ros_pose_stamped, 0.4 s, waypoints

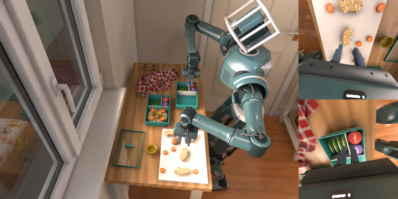R 314 -88 61, 2 -1 -100, -100 1 -2, 13. L 357 417 103, 1 -1 -100, 98 -20 1, 34. Base. Camera 438 1136 1099, 9 -71 -70, -100 -10 -3
right_pose: {position: {x: 0.3140, y: -0.0882, z: 0.0614}, orientation: {x: -0.705, y: 0.709, z: -0.009, w: 0.004}}
right_gripper: {position: 0.0125}
left_pose: {position: {x: 0.3567, y: 0.4168, z: 0.1031}, orientation: {x: 0.773, y: 0.634, z: 0.001, w: 0.004}}
left_gripper: {position: 0.0335}
base: {forward: 0.0000, left: 0.0000, turn_left: 0.000}

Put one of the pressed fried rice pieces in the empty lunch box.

right_pose: {position: {x: 0.3233, y: -0.1431, z: 0.0963}, orientation: {x: -0.705, y: 0.709, z: -0.009, w: 0.004}}
left_pose: {position: {x: 0.3504, y: 0.4315, z: 0.0648}, orientation: {x: 0.774, y: 0.633, z: 0.002, w: 0.005}}
left_gripper: {position: 0.0460}
